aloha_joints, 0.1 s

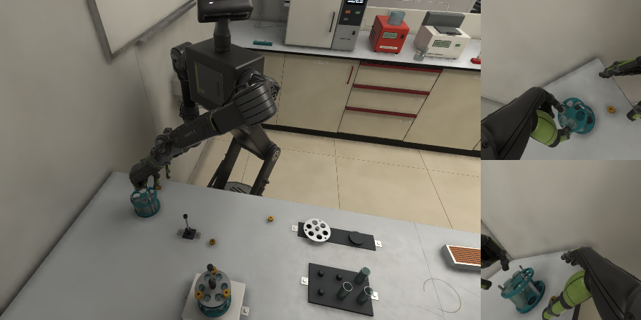R joints -5 9 -53 115 -68 -65 136, 414 -6 56, 79 48 -37, 56 -81 16, 96, tips 15 -12 123, 21 106 124, 4 106 125, -13 107 122, -28 104 102. L joints -60 146 43 109 76 -22 42, 494 102 124, 2 1 -100, -73 68 -1, 19, tips 15 -23 124, 16 -71 125, 7 -44 74, -10 -39 65, -22 -40 58. Torso joints 451. Base. Camera 726 740 824, -54 -49 -69, -68 73 1
[-1.054, 2.554, 0.744, 1.908, 1.321, -0.392, 0.733, 0.20, 0.015, -0.023, 0.124, 0.016, -0.071, 0.125, 0.007, -0.044, 0.074, -0.010, -0.039, 0.065, -0.022, -0.040, 0.058, -0.081, 0.158, -0.927, 2.008, -1.179, -1.141, 2.382, 1.00, 0.015, -0.012, 0.123, 0.021, 0.106, 0.124, 0.004, 0.106, 0.125, -0.013, 0.107, 0.122, -0.028, 0.104, 0.102, 0.451, 0.000, 0.000, 0.000]

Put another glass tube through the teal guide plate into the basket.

[-0.954, 2.500, 0.725, 1.947, 1.464, -0.422, 0.625, 0.20, 0.015, -0.023, 0.124, 0.016, -0.071, 0.125, 0.007, -0.044, 0.074, -0.010, -0.040, 0.066, -0.021, -0.039, 0.060, -0.081, 0.157, -0.927, 2.007, -1.180, -1.141, 2.382, 1.00, 0.015, -0.012, 0.123, 0.021, 0.106, 0.124, 0.004, 0.106, 0.125, -0.013, 0.107, 0.122, -0.028, 0.104, 0.102, 0.451, 0.000, 0.000, 0.000]
